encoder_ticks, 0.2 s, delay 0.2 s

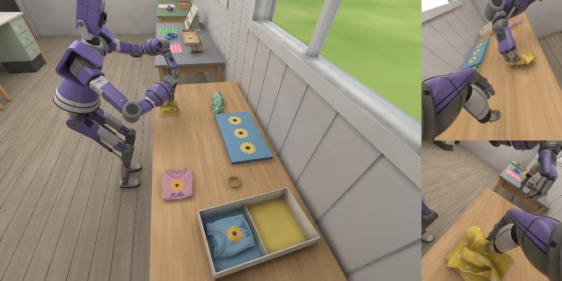R joints 72 34 -49 99 80 -80 -40, 455 -60 63, -7 -4 -100, 1 100 -4, 0, tips 15 37 126, 21 53 126, 4 52 127, -13 47 122. L joints 71 49 -38 108 78 -75 -18, 499 158 140, 0 0 -100, -50 87 0, 36, tips 15 -21 124, 21 -73 125, 4 -72 125, -12 -73 121. Torso joints 421. Base. Camera 507 -1253 841, 15 70 -70, 98 -18 4
2862,2435,1489,3176,2963,1136,1594,0,15,37,126,21,53,126,4,52,127,-13,47,122,2859,2605,1617,3275,2934,1189,1842,36,15,-21,124,21,-73,125,4,-72,125,-12,-73,121,421,0,0,2048

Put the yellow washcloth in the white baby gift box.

2873,2487,1536,3226,3009,1116,1612,0,16,54,121,20,44,123,4,46,124,-13,48,122,2869,2604,1618,3284,2935,1179,1858,37,15,-21,124,21,-73,125,4,-72,125,-12,-73,121,421,0,0,2048
